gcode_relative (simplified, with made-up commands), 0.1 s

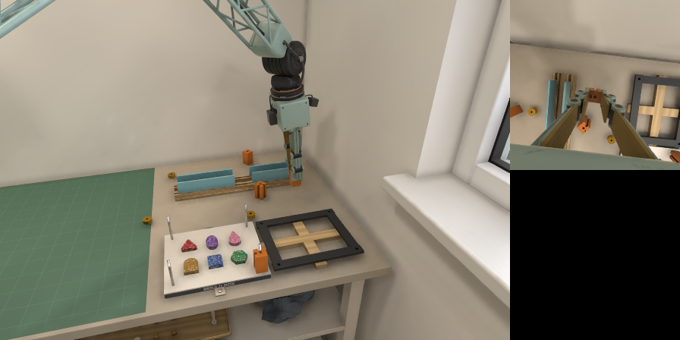R 1021 -62 895, 11 -6 -99, -61 -80 -2, 27. Base. Camera 263 -578 1404, 65 58 -48, 66 -75 -3

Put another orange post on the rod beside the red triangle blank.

G91 G1 X-24.8 Y7.6 Z5.2 A0.2 B0.4 C-5.6 S0.2
